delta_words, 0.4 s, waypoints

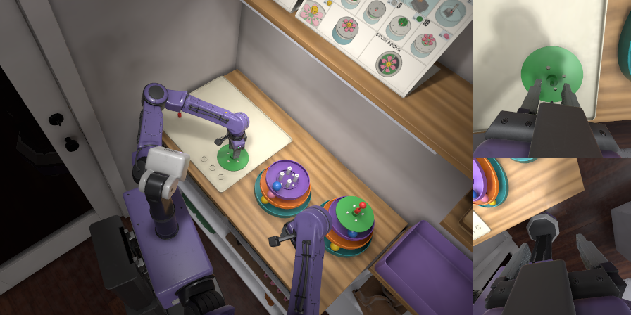R 255 1001 316, 0 100 0, 43 0 -90, 94. L 98 1310 856, 0 100 0, 35 0 -94, 42. Base. Camera 1367, 7 84 53, 100 -8 0

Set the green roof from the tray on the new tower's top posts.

R right 0 L down 29 tipaway 0
